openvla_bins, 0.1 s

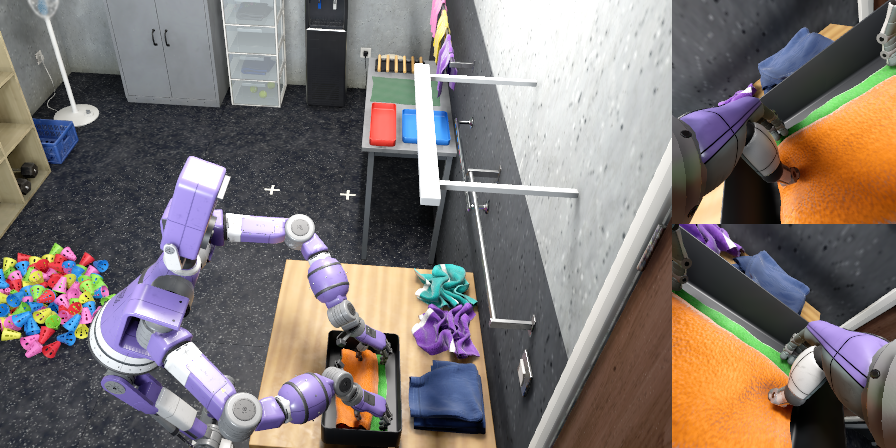R 103 570 1738, -2 75 66, 100 6 -3, 51, tips 15 12 124, 21 79 126, 4 78 125, -13 77 122. L 117 434 1897, -2 75 66, -100 -6 3, 54, tips 14 -9 123, 21 -78 126, 4 -78 125, -12 -78 122. Base. Camera 2391, 2 -75 -66

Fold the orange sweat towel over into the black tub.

129 128 128 128 128 128 140 128 128 128 128 128 128 128 128 128 128 128 128 129 128 128 128 128 128 142 128 128 128 128 128 128 128 128 128 128 128 128 128 128 128
